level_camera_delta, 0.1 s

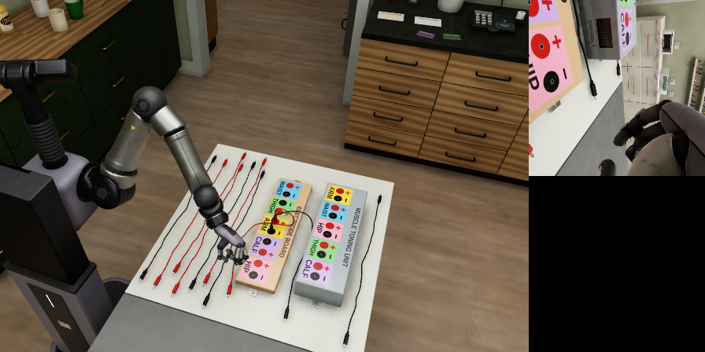R -87 1068 748, -15 79 -59, 95 -5 -32, 9, tips 14 24 90, 14 56 92, 5 36 62, -9 34 56. Base. Camera 1185, 0 69 72, 100 -1 0

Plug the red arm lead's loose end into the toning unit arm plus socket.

R492551496511508501501t499500500i500500500m500500500r500500500 B500500500
